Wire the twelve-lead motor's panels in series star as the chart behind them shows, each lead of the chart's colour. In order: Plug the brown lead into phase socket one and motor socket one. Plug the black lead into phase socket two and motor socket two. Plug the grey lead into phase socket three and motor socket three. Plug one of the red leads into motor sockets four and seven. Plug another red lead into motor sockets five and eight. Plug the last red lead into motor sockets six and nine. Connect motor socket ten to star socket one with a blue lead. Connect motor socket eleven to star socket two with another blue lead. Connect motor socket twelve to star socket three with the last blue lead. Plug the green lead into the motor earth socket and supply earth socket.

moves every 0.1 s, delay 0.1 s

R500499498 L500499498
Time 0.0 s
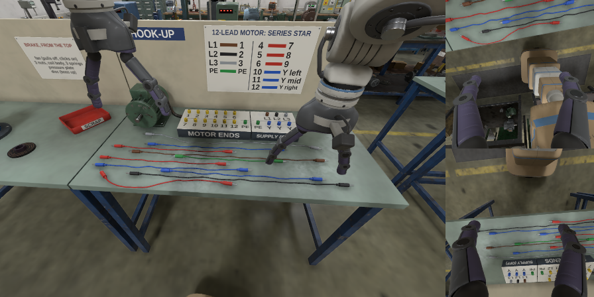C542 R545570314500600500402500520126t500426646i500574647e578491269 L456543329500600500598500480126t500575646i500426647e426477280 E511542

R500496498e500502504 L500496498
R500489499e503502509 L500489498e503491500
R501480499e504499512 L501480499e504482499
R501476498e502492510 L501475499e505478499
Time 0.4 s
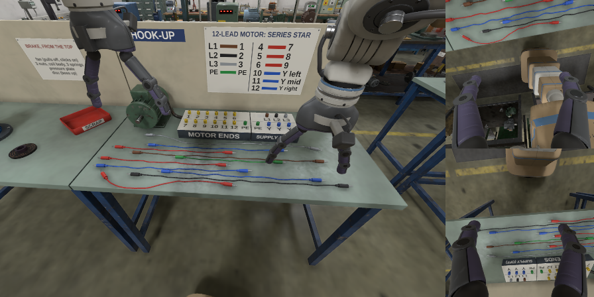C542 R545569315500600500402500520126t500426646i500574647e579495272 L456542329500600500598500480126t500575646i500426647e427476279 E511542

R501475498e499485505 L501474498e505477499
R500478498e498482502 L500478498e503479500
R500484498e498485502 L500484498e501483502
R500493499 L500493499e501492502
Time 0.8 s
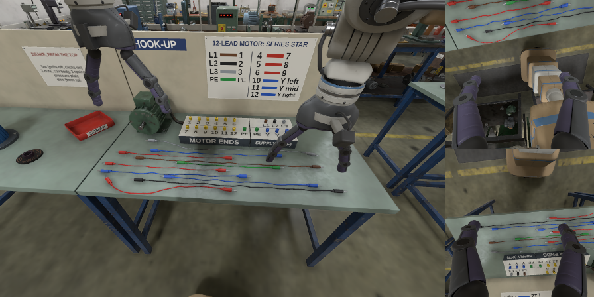C542 R545570315500600500402500520126t500426646i500574647e580497274 L456542330500600500598500480126t500575646i500426647e427476280 E511542

hold
hold
hold
hold
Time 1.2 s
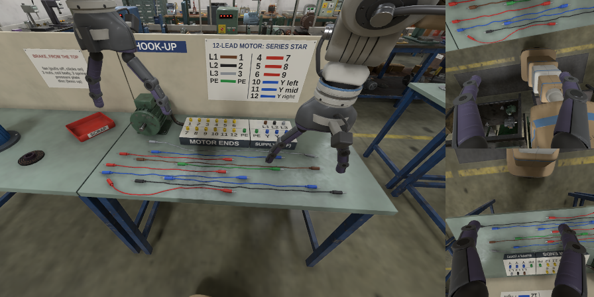C542 R545570315500600500402500520126t500426646i500574647e579497274 L456543330500600500598500480126t500575646i500426647e427476279 E511542

hold
hold
hold
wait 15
R505502500501500501500t500508500i500492500 L496507502500492500500t500492500i500508500
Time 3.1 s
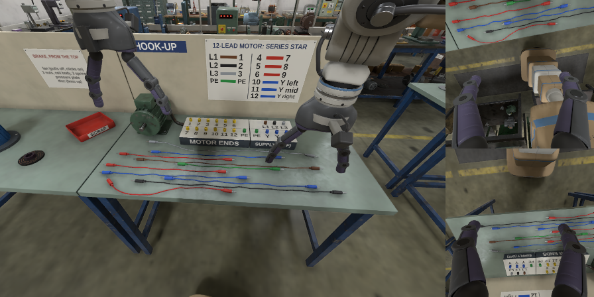C542 R545570315500600500402500520126t500426646i500574647e579497274 L456543330500600500598500480126t500575646i500426647e427476279 E511542

R510506501t500512500i500488500e510502499 L491516506500484499500t500488500i500512500
R513509502502501501500t500511500i500489500e513501498 L487525509500476498500t500489500i500511500
R514511503502501502500t500509499i500490499e516501497 L484530510500470497500t500491500i500511500
R516513503503501503500t500506500i500489500e521505498 L484534509500464496500t500494500i500511500
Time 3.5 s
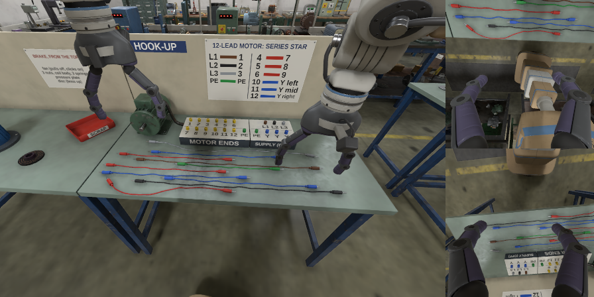C542 R550574317498600502402498521104t500439646i500560647e585497273 L451553334502600500599498511105t500561646i500439647e418482286 E511542

R519516502503501503500t500505500i500489500 L486537509500460495500t500495500i500511500
R521519501503502504500t500506500i500488500 L489536507500459494500t500495500i500511500
R524522500503504504500t500507500i500489497 L490535506499458494500t500493499i500511497
R524523498504505505500t500508500i500489493 L492532504498458493500t500492499i500511493
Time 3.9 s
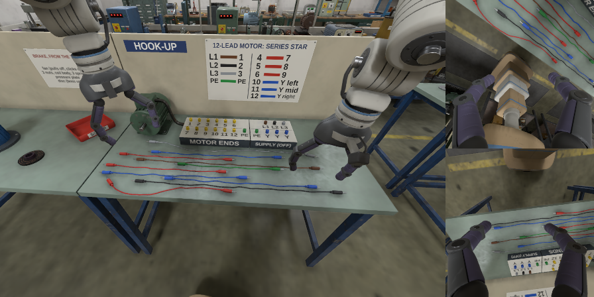C542 R558582318493600506403492524082t500447646i500546646e597503272 L446568338510599502576491564084t500554646i500453646e404493293 E511542

R524524497504506506500t500508500i500487486 L494530502497457493500t500492500i500512487
R523525494503508506500t500508498i500488487 L495527501497457493500t500492498i500512486e479524505
R523525492503509506500t500508495i500489491 L495526500496457493500t500492495i500511490e481522503
R522524491503511507500t500508491i500490496 L495524499495458492500t500492492i500511496e482522502
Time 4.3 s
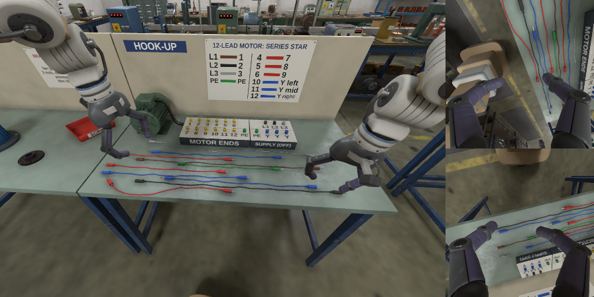C542 R568593317486598512407483534056t500457644i500530632e612511267 L443581339518598506523490597057t500543644i500469632e394504295 E511542

R522524489502513507500t500509488i500491498 L495522499494458492500t500490489i500510499e484522501
R523524488502515507500t500511489 L495521499493458492500t500489489i500505500e486521501
R523522487501516506500t500509493i500495500 L496520499492459493500t500491493i500505500
R524520486499518506500t500507497i500496500 L495519498491458493500t500494496i500504500
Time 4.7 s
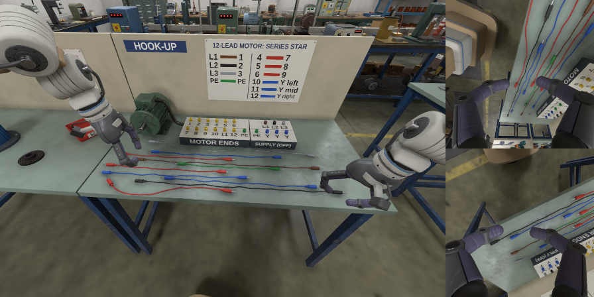C542 R577603313480596519418473551035t500470631i500522630e624521259 L441591340524597509464501593036t500530631i500478631e387513295 E511542

R525520485498520506500t500505499 L494519497490458493500t500495499
R526518486497522506500t500505499 L494517497490458494500t500495500
R527516486496523505500 L493516497489458494500t500492500
R528514487494524504500t500505499i500497499 L493515498489459495500t500496499i500503499e495510499
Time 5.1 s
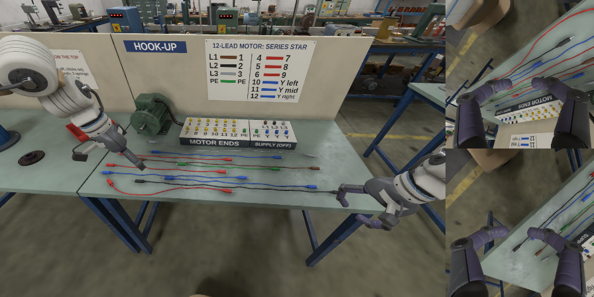C542 R587611307478595521441470575026t500476630i500519630e633528250 L439598339527596510418518555026t500523630i500481631e382520294 E511542

R528512487493524503500t500504500i500500501e508506487 L492515497489460495500t500497500i500499500e497509499
R528511488491525503500t500501500i500496499e505503490 L491515497488459496500t500500499i500503498e496510500
R527508490491525502500t500504499i500493497 L490514497487459496500t500497498i500507497e496511500
R525505491490523502500t500501500i500501500 L490514497487460497500t500499500i500499500e498509501
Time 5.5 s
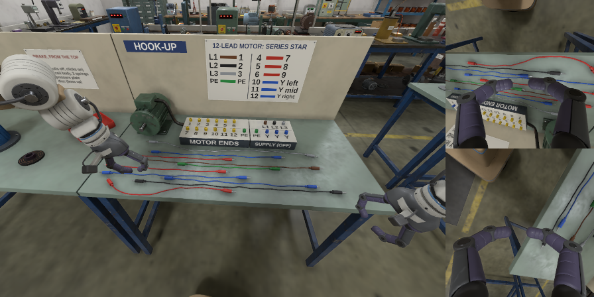C542 R599616302480596517473478594019t500480629i500515629e636530244 L435605339527596509404528496020t500520629i500484629e380524293 E511542

R523503491490522502500t500501501i500504501 L490514496487459498500e500508502
R520501493491520502500 L490513496486459499500e500508503
R517500494491518502500 L489512496486459499500i500498501e502507504
R513498495492516502500 L489512496486460500500e502505504
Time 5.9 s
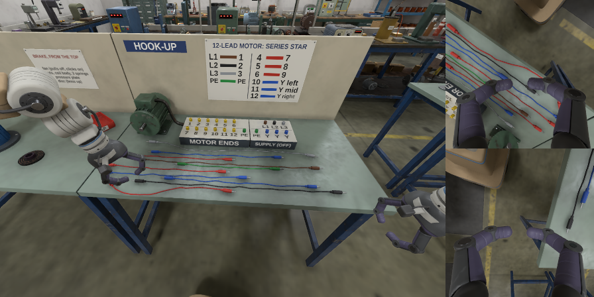C542 R608618299481598510502491600021t500481630i500519630e636531244 L431611338525597505424523439022t500520630i500481630e380528294 E511542

R510497496493513501500 L489511496486461501500
R507497497495510501500 L490509496487466502500
R504496498496508501500 L492506497489471502500
R503497498498505501500 L494504497491476502500
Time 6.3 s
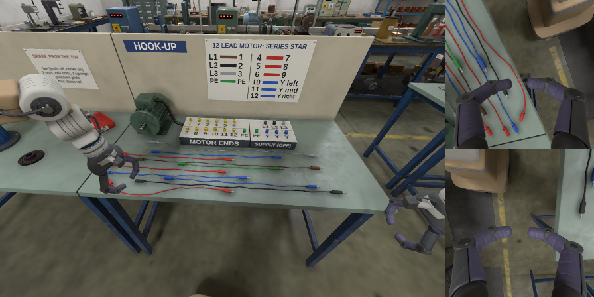C542 R611617298480598505518499598022t500481630i500519630e636530244 L427616336522598499463507407022t500520630i500481630e381530295 E511542

R501498498499502500500 L496502497493482502500
L497501498496490501500
R499499499
hold
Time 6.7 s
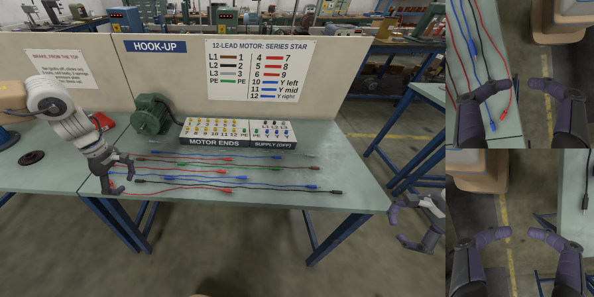C542 R611617298480598504520500598022t500481630i500519630e635530245 L425617336520598496480500402022t500520630i500481630e382530296 E511542

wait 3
R500498498 L500498498
L500497498
hold
hold
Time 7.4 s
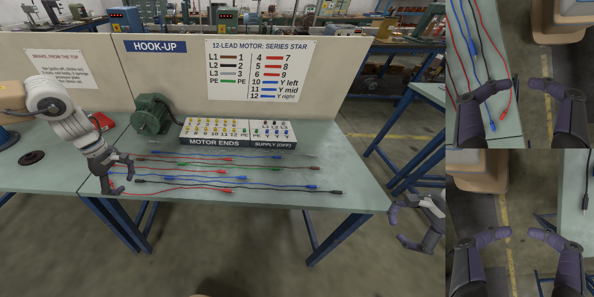C542 R611616298480598504520500598022t500481630i500519630e636530244 L425616336520598496480500402022t500520630i500481630e381530296 E511542

hold
B501500500
B506501501
B512502503
B518503505
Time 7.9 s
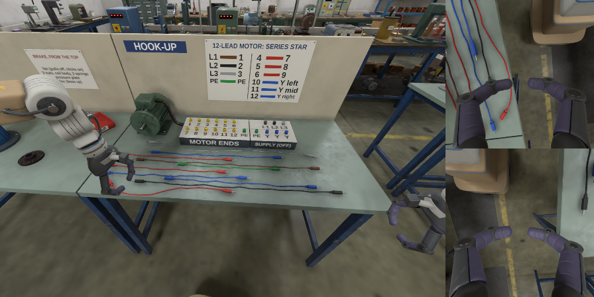C542 R611616298480598504520500598022t500481630i500519630e635530247 L425616336520598496480500402022t500520630i500481630e382530298 E511542

B524504506
B530505507
B534506508
B538506510
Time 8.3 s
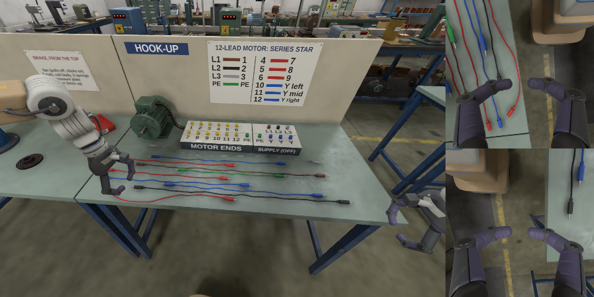C542 R611617298480598504520500598022t500481630i500519630e635530247 L426616336520598496480500402022t500520630i500481630e382530298 E511542

B543507511
B544507511
B546508511
B547508511
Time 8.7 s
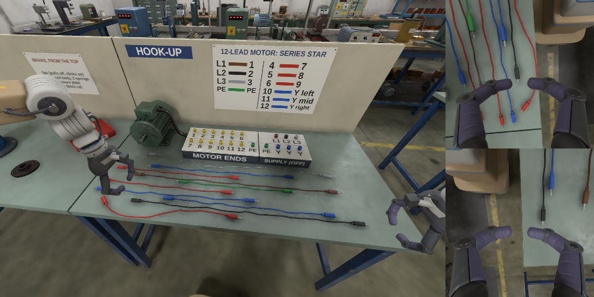C542 R611616298480598504520500598022t500481630i500519630e635530248 L425616336520598496480500402022t500520630i500481630e381530298 E511542

B547508511
B545507511
B543507511
B540507510
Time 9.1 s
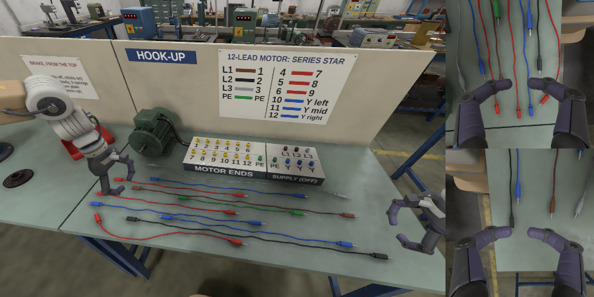C542 R611616298480598504520500598022t500481630i500519630e636530247 L425616335521598496480500402022t500520630i500481630e381530297 E511542

B537506509
B533505508
B528504507
B522504506
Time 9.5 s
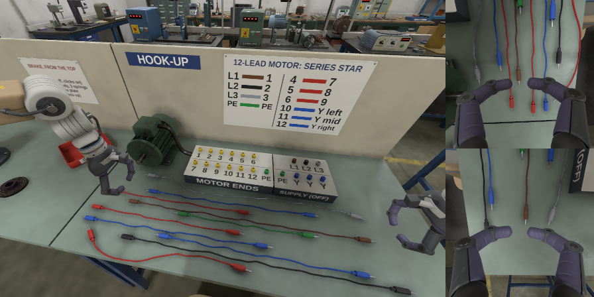C542 R611616298480598504520500598022t500481630i500519630e636530246 L425616335521598496480500402022t500520630i500481630e381530297 E511542

B515503504
B508501502
hold
hold
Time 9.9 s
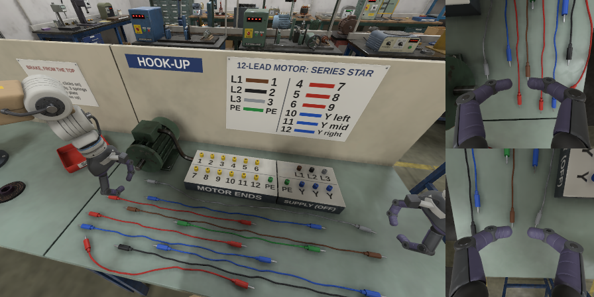C542 R611616297480598504520500598022t500481630i500519630e636530243 L425616335521598496480500402022t500520630i500481630e381530295 E511542

hold
hold
hold
E491513
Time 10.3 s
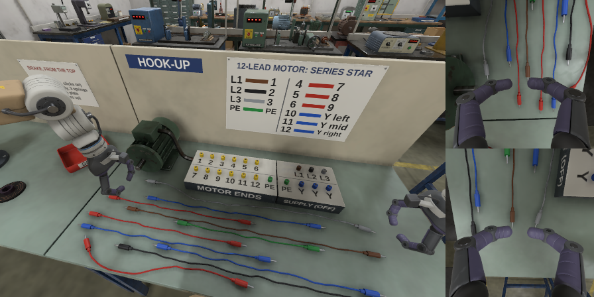C542 R611616298480598504520500598022t500481630i500519630e636530244 L425616336520598496480500402022t500520630i500481630e382530296 E511542

E474535
E458556
E455561
E467544
